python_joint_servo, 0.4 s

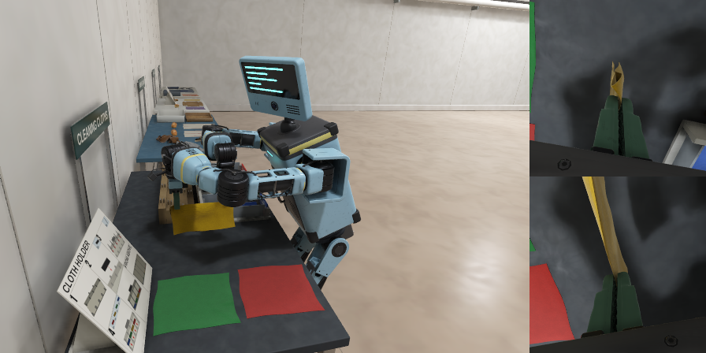R joints 119 2 -88 101 -82 91 -81, 364 72 194, -1 -1 -100, -1 -100 1, 2. L joints 112 17 -81 77 88 -99 60, 554 72 192, 0 0 -100, -1 -100 0, 2. Torso joints 446. Base. Camera 540 1264 743, -25 -90 -34, -97 26 4
right.servo_j([2.075, 0.040, -1.532, 1.758, -1.437, 1.595, -1.414])
right.gripper.move(0.002)
left.servo_j([1.950, 0.295, -1.413, 1.351, 1.533, -1.725, 1.047])
left.gripper.move(0.002)
torso.move(0.446)
base.move(0.000, 0.000, 0.000)

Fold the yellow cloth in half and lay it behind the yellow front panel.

right.servo_j([2.075, 0.046, -1.531, 1.769, -1.436, 1.594, -1.410])
right.gripper.move(0.004)
left.servo_j([1.951, 0.292, -1.413, 1.354, 1.533, -1.726, 1.053])
left.gripper.move(0.003)
base.move(-0.011, -0.014, 0.000)
